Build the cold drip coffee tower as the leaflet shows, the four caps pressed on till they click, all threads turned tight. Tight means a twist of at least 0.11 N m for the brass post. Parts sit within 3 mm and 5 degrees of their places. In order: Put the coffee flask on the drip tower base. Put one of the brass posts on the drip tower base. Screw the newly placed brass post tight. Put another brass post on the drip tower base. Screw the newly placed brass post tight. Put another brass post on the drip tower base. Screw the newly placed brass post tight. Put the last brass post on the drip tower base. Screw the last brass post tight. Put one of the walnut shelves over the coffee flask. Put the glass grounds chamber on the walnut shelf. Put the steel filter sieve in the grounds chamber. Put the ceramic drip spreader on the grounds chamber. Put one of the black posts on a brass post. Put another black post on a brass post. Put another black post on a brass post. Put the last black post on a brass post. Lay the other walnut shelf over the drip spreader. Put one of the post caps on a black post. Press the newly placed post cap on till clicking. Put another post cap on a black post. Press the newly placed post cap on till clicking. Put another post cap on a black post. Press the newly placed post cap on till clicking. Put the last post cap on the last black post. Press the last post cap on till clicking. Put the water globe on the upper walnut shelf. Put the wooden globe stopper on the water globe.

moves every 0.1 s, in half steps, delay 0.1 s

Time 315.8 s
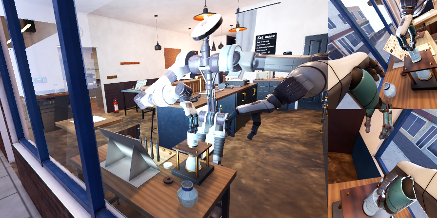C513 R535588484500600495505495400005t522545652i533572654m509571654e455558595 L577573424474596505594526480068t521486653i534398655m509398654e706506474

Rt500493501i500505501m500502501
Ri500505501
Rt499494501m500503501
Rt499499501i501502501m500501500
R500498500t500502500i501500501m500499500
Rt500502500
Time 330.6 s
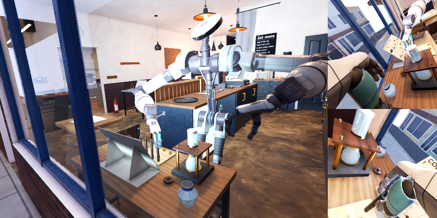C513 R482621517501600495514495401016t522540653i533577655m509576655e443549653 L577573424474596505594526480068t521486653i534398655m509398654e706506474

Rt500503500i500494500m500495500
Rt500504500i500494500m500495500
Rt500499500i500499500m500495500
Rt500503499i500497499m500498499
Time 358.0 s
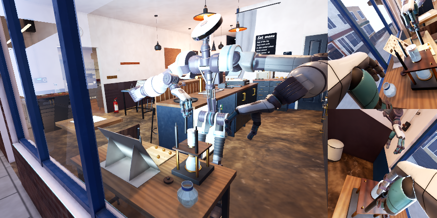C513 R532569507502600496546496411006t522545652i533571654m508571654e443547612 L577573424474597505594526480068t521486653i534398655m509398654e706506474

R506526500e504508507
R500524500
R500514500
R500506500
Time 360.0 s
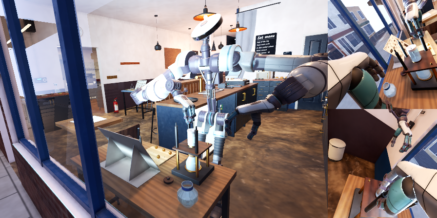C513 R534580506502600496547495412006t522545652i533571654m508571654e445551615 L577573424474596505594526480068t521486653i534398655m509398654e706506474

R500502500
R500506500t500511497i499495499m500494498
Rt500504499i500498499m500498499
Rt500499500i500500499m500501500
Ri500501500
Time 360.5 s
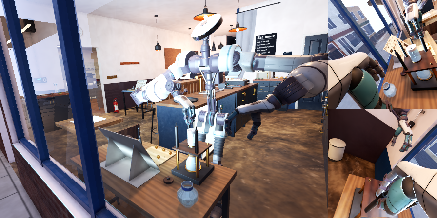C513 R534581506502600496547495412007t522544653i534571654m508571654e445552615 L577573424474596505594526480068t521486653i534398655m509398654e706506474

Rt500499500m500501500
Ri500501500m500501500
Rt500497500i500503500m500503500
Rt500492500i500508500m500509500
Rt500488500i500512500m500513500
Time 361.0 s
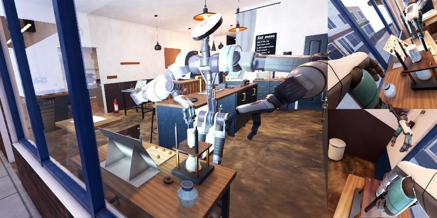C513 R534581506502600495547495412013t521541653i534574654m508574654e445552615 L577573424474596505594526480068t521486653i534398655m509398654e706506474

Ri500510500
hold
Rm501501500
hold
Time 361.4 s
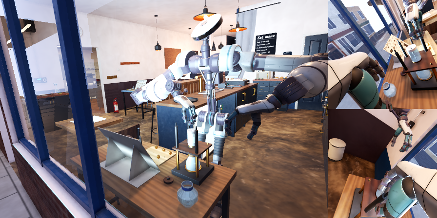C513 R534581506502600495547495412035t521530653i534586654m509586654e445552615 L577573424474596505594526480068t521486653i534398655m509398654e706506474

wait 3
R500496500
R500474500
R499446502
R495422503500502500500
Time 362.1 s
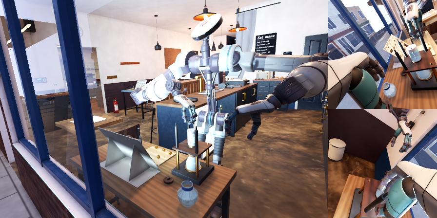C513 R534577507502600495547495412035t521530653i534586654m509586654e444549613 L577573424474596505594526480068t521486653i534398655m509398654e706506474

R486414506
R464434517502504501500
R441464527502508501500
R424502535501510498500
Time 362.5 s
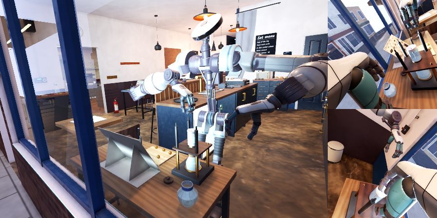C513 R530562508502600495546495411035t521530653i534586654m509586654e440542613 L577573423474596505594526480068t521486653i534398655m509398654e706506474

R417532537501510498500
R415548539500510500500e490490605
R417552537500510500500e494486604
R419554536500510500500e499486599
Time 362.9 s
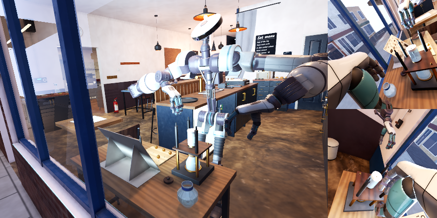C513 R510568517502600495538495408035t521530653i534586654m509586654e437539640 L577572424474596505594526480068t521486653i534398655m509398654e706506474

R419554536502508501500
R419554538502508501500
R417552537499510502500
R417552537499510502500
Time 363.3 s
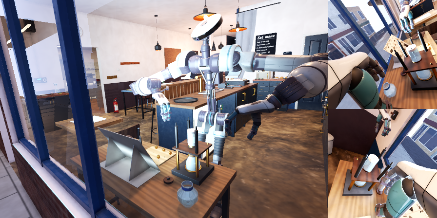C513 R495579524502600496532495405035t521530653i534586654m509586654e438536654 L577573424474596505594527480068t521486653i534398655m509398654e706506474

R417554537500510500500
R417554537500510500500
R417552537500510500500
R419552536499510502500
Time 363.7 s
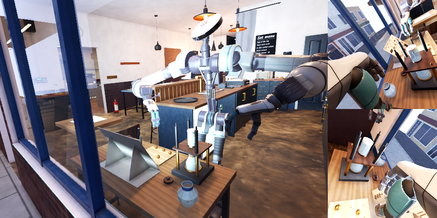C513 R477590533502600495525495403035t521530653i534586654m509586654e440532670 L577572424474596505594526480068t521486653i534398655m509398654e706506474

R419552536499510502500
R421552536500510500500
R426548534500510500500
R443536526500508500500e503484518
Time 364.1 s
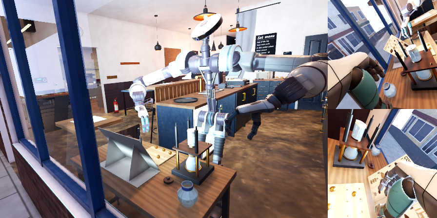C513 R459602541501600495518495402035t521530653i534586654m509586654e443528680 L577572424474596505594526480068t521486653i534398655m509398654e706506474

R462524516
R481512509501502502500
hold
hold
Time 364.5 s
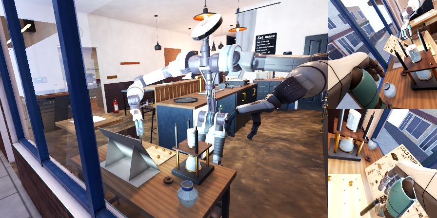C513 R450608545501600495514495401035t521530653i534586654m509586654e443526683 L577573424474596505594526480068t521486653i534398655m509398654e706506474

hold
R499518498
R497538495t500501500m500498500
R499548496t500504500i500496500m500495500
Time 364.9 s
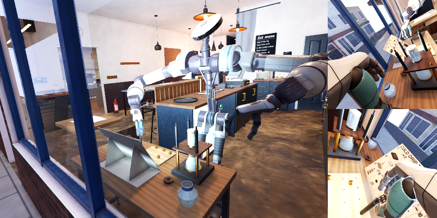C513 R450609545501600495514495401035t521530653i534586654m509586654e443527682 L577572424474596505594526480068t521486653i534398655m509398654e706506474

R501546498
R500540500t500504500i500496500
R502532501t500501500i499500500
R502520501t500507499i499498500m499496499
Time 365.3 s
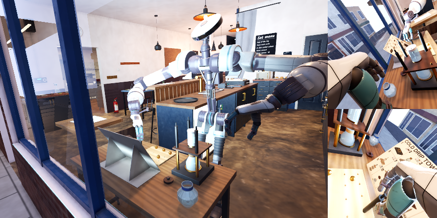C513 R450619544501600496514495401027t522534653i534582654m509581654e444531680 L577573424474596505594526480068t521486653i534398655m509398654e706506474

Rt500501500i500499500m499500500
Rt500502500i500498500m500499500
Rt500498501i501500501
Rt500502501i500497501m500496501
Rt500503500i500495500m500496500
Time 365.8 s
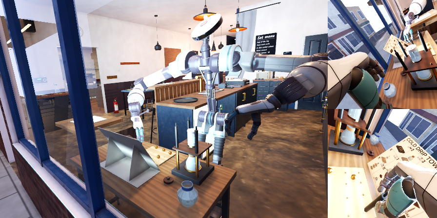C513 R450621544501600496514495401023t521536653i533580655m509580654e444532680 L577572424474596505594526480068t521486653i534398655m509398654e706506474

Rt500505500i500493499m500495500
Rt500505500i500493500m500494500
Ri500495500
Rt500504500i500495500m500495500
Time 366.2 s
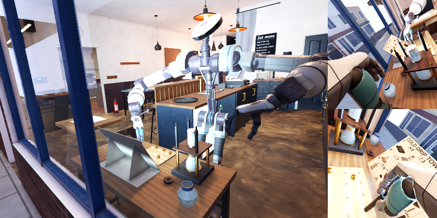C513 R450621544501600495514495401012t522541653i534574655m509574655e444532680 L577573424474596505594526480068t521486653i534398655m509398654e706506474

Rt500501500i500498500m500499500
Rt500507498i499496499m500497498
Rt501514496i499494498m500494497
Rt502518494i498491497m499492496
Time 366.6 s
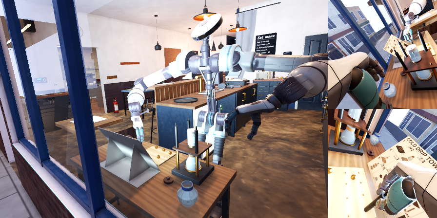C513 R450621544501600496514495401008t522542653i534571655m509571655e444532680 L577573424474596505594526480068t521486653i534398655m509398654e706506474

hold
Rt501517494i498491496m499490496
hold
hold
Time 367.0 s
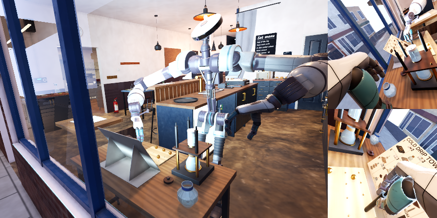C513 R450621544501600495514495401005t522544653i534570655m508570654e444532680 L577573424474596505594526480068t521486653i534398655m509398654e706506474

Ri498491497m500492496
hold
hold
R500484500
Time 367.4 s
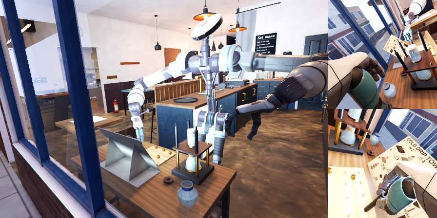C513 R450621544501600495514495401005t522544653i534570655m509570654e444532680 L577572424474596505594526480068t521486653i534398655m509398654e706506474

R500468500
R501452498
R507440498
R522424489
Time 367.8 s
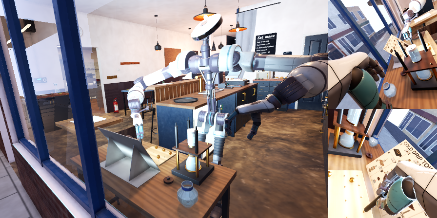C513 R451612544500600495514495401005t522544653i534570655m509570654e443529681 L577572424474596505594526480068t521486653i534398655m509398654e706506474

R539416480
R554418471
R561420467e487496473
R563420466e486498467
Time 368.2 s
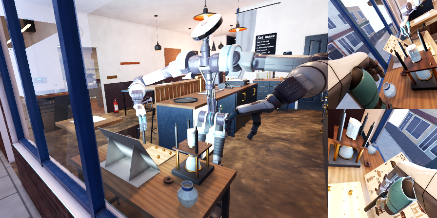C513 R460596539500600495514495401005t522544653i534570655m509570654e442527680 L577573424474596505594526480068t521486653i534398655m509398654e706506474

R563422466e486504461
R563422466e486506455
R565424466
R564418464
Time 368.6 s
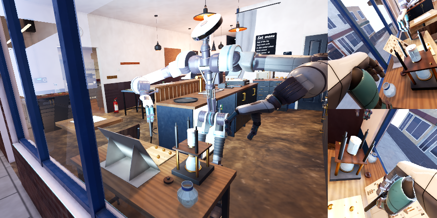C513 R475576531500600495514495401005t522544653i534570655m509570654e438528668 L577572424474596505594526480068t521486653i534398655m509398654e706506474

R563422466
R563424466
R566424464
R568426463
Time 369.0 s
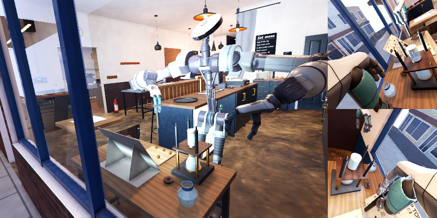C513 R487562524500600495514496401005t522544653i534570655m509570654e436529657 L577573424474597505594526480068t521486653i534398655m509398654e706506474

R573432462e488496401
R578440459e493494392
R581444456e499496384
R583452455e507498377
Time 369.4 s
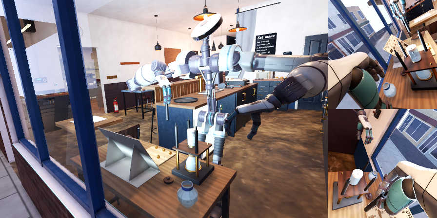C513 R503547515500600496514496401005t522544653i534570655m509570654e433529635 L577572424474597505594526480068t521486653i534398655m509398654e706506474

R586458453e513496377
R590466452e520496375
R592472453498500499500e528494377
R592480451e536494379
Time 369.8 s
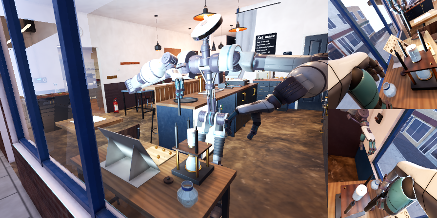C513 R525538504501600495514495401005t522544653i534570655m509570654e438528601 L577573424474597505594526480068t521486653i534398655m509398654e706506474

R592484451
R592488451
R592496453
R578508459
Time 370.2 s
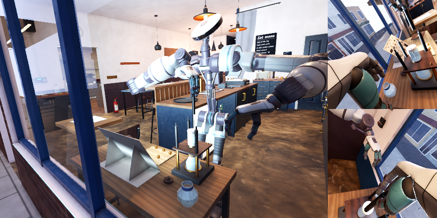C513 R545536493500600496514496401005t522544653i534570655m509570654e448527576 L577573424474597505594526480068t521486653i534398655m509398654e706506474

R560518469
R539522480
R524522488
R517526492
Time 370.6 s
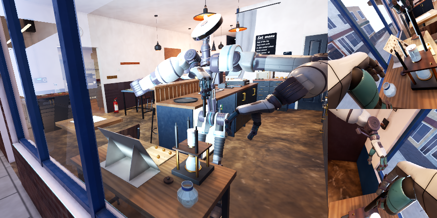C513 R554540488500600496514496401005t522544653i534570655m509570654e454528567 L577573424474596505594526480068t521486653i534398655m509398654e706506474

R514528494
R510528494e504512501
R507528496
R505530497
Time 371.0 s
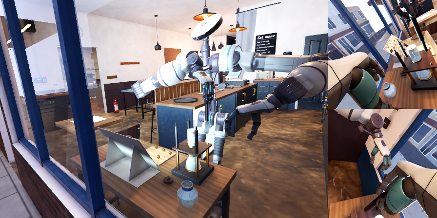C513 R557546486500600495514495401005t522544653i534570655m509570654e456532566 L577573424474596505594526480068t521486653i534398655m509398654e706506474

R505530497
R502530499
R500530500
R500530500
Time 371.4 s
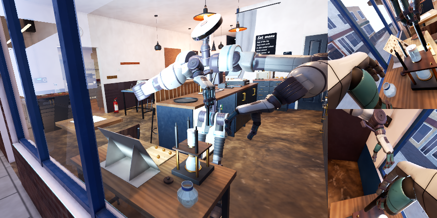C513 R558553486500600495514495401005t522544653i534570655m509570654e457536567 L577572424474596505594526480068t521486653i534398655m509398654e706506474

R502530501
R500530500
R500530500
R500530500
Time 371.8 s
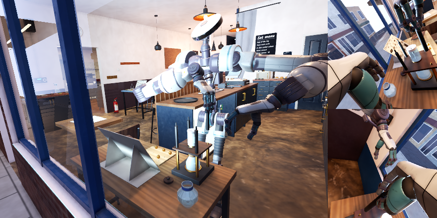C513 R558560486501600495514495401005t522544653i534570655m509570654e458541570 L577572424474596505594526480068t521486653i534398655m509398654e706506474

R500530500
R500532500e499510512
R500532500
R500530500
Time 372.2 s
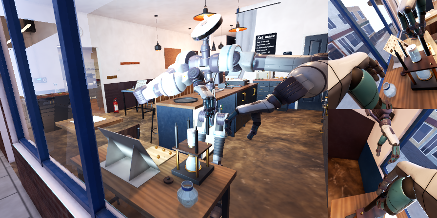C513 R558566486500600495514495401005t522544653i534570655m509570654e458543572 L577572424474596505594526480068t521486653i534398655m509398654e706506474

R499532502
R498528499
R500526500
hold
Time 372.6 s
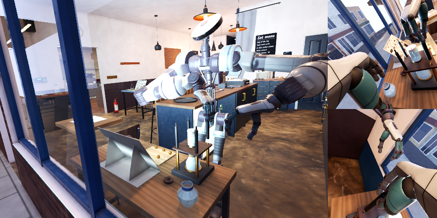C513 R558573486501600495514495401005t522544653i534570655m509570654e458547575 L577573424474596505594526480068t521486653i534398655m509398654e706506474

R500504500
R500500500
hold
hold
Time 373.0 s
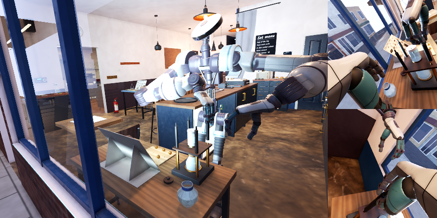C513 R558574486501600495514495401005t522544653i534570655m509570654e459548575 L577572424474596505594526480068t521486653i534398655m509398654e706506474

R500504500
R499512498
R499516498
R499514498
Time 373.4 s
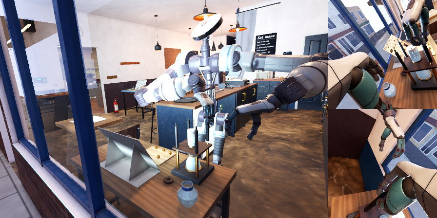C513 R558576485501600495514495401005t522544653i534570655m509570654e459549576 L577573424474596505594526480068t521486653i534398655m509398654e706506474

R500510500
R500508500
R500508500
R500510500
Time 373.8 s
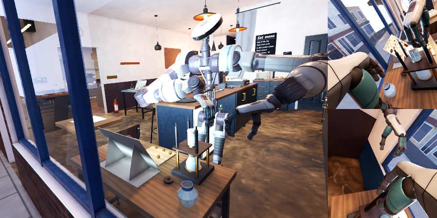C513 R558579485501600495514495401005t522544653i534570655m509570654e459550577 L577572424474596505594526480068t521486653i534398655m509398654e706506474

R500508500
R500508500
hold
hold
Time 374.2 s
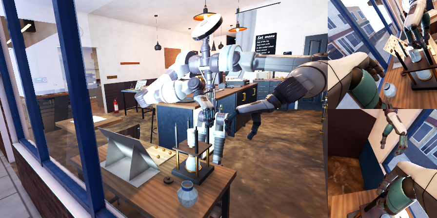C513 R558580485501600495514495401005t522544653i534570655m509570654e459551578 L577573424474596505594526480068t521486653i534398655m509398654e706506474

hold
R500502500 L503478518500492500500
R500506500t501512496i499493497m500494497 L509456536500482500500
Rt500504499i500497499m500498499 L515434552500476500500
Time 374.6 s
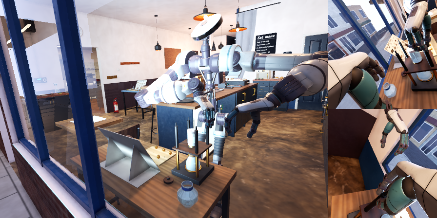C513 R558581485501600495514495401005t522544653i534570655m509570654e459551578 L578570426474597504595526484068t521486653i534398655m509398654e707503475

Rt500499500i500501500m500501500 L517424565500472500500e542372549
L515420564500470500500e536366556
R500502500i499501500m500501500 L515426558500472500500e526374557
Rt500499500i499501500 L510446546502478501500e511402544
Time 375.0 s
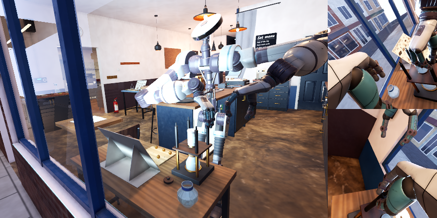C513 R558581486501600495514495401009t522542653i534571655m509572654e459551578 L581553438474597498597526505068t521486653i534398655m509398654e716477485

R499494498t500497500i500503500m500503500 L507462529502486501500e505430533
R501474498t500493500i500509500m500508500e495480488 L504484514502494501500e502466517
R500446500t500489500i500512500m500512500 Le504492507
R495420503t500489500i500511500m500512500
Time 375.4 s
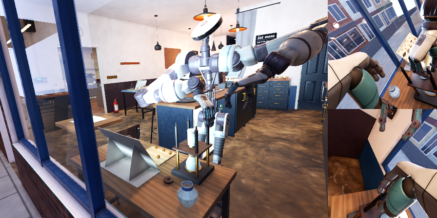C513 R558575485501600495514495401024t521535653i534580655m509580654e458548576 L582546444474597496596526514068t521486653i534398655m509398654e717460492

R485410508t500501500i500500499m500501500 L501500498500500500500
R464420525502502501500t500501500i500499500m500499500
R441446542502504499500t500498500i500503500m500502500e455462542
R423480551502506499500t500492500i500508500m500508500e449478573
